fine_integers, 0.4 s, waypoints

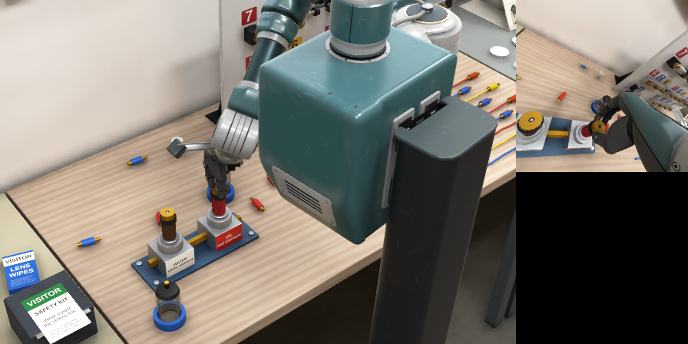R 407 -76 143, 0 0 -100, 86 -51 0, 16, tips 16 30 124, 25 60 125, 7 62 125, -10 43 57, -22 42 51. Base. Camera -480 708 1136, 55 -55 -63, -71 -71 1
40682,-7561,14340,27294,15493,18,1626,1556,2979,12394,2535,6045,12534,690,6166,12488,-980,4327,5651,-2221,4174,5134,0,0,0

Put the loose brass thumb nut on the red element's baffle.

40753,-7550,14208,31199,3493,-69,149,1754,5179,11642,2138,4788,12092,589,5104,12099,-1009,4246,5569,-2209,4173,5069,-62,-86,-3
